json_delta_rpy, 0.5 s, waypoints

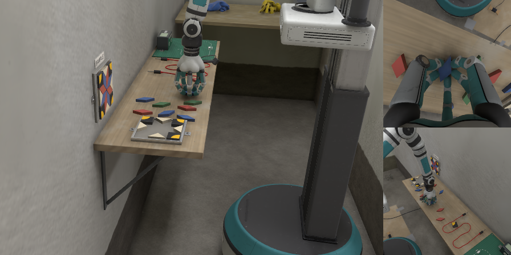R 480 58 26, 0 0 -100, 50 87 0, 28, tips 0 -24 147, 23 -6 146, 10 13 146, -13 20 146, -24 -8 146. Base. Camera 238 1623 645, 13 -89 -44, -99 -16 4

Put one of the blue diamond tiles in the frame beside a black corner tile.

{"arm": {"position": {"x": 5.9, "y": 74.3, "z": 28.9}, "rotation": {"roll": 2.8, "pitch": 1.2, "yaw": -14.3}, "grip": 0.08, "thumb": {"thumb_x": 0.0, "thumb_y": 4.7, "thumb_z": -1.7}, "index": {"index_x": -5.0, "index_y": -2.0, "index_z": -1.0}, "middle": {"middle_x": -4.0, "middle_y": -4.0, "middle_z": -3.0}, "ring": {"ring_x": 0.0, "ring_y": -4.0, "ring_z": -1.0}, "little": {"little_x": 6.0, "little_y": 2.7, "little_z": -2.8}}}
